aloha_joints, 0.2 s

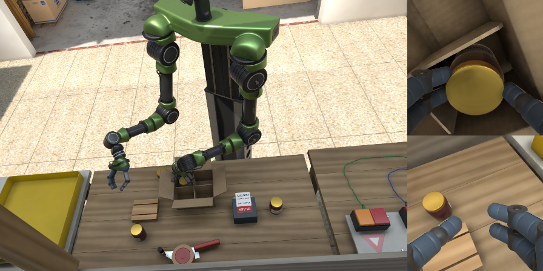R joints 16 5 102 56 -89 52, 621 -231 1032, 72 16 -68, 22 -98 0, 26, tips 0 -22 146, 12 21 146, -12 22 147. L joints -32 -6 101 35 -74 118, 368 -32 875, -1 0 -100, -1 -100 0, 49, tips 0 35 145, 12 -31 146, -12 -33 146. Torso joints 745. Base. Camera 955 651 2273, -50 -41 -76, -52 85 -12
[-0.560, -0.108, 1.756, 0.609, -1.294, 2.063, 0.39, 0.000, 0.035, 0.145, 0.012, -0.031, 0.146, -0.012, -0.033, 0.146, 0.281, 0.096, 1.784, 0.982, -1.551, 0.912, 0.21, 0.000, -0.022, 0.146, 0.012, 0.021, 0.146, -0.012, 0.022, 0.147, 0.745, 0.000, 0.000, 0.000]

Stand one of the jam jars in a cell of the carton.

[-0.559, -0.108, 1.748, 0.611, -1.289, 2.059, 0.40, 0.000, 0.036, 0.145, 0.012, -0.032, 0.146, -0.012, -0.034, 0.146, 0.281, 0.097, 1.782, 0.982, -1.551, 0.912, 0.21, 0.000, -0.023, 0.145, 0.012, 0.021, 0.146, -0.012, 0.022, 0.147, 0.744, 0.000, 0.000, 0.000]
